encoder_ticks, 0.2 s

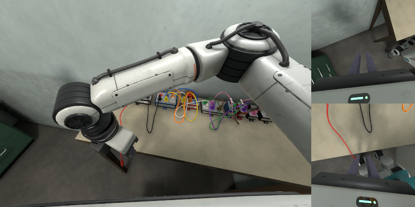R joints 98 -10 -96 100 96 -89 140, 281 88 936, 4 -12 -99, -51 -86 8, 28. L joints 115 85 -98 84 95 -98 -25, 423 549 1048, 15 -7 -99, -43 -90 0, 21. Torso joints 373. Base. Head -2 50. Camera 147 -3 1338, 65 -3 -76, -4 -100 0
3158,1938,956,3191,3141,1039,3638,28,3355,3010,933,3009,3129,933,1769,21,373,0,0,2048,2022,2614

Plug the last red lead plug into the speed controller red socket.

3158,1939,956,3192,3140,1040,3638,28,3355,3009,934,3009,3129,933,1769,21,373,0,0,2117,2022,2614
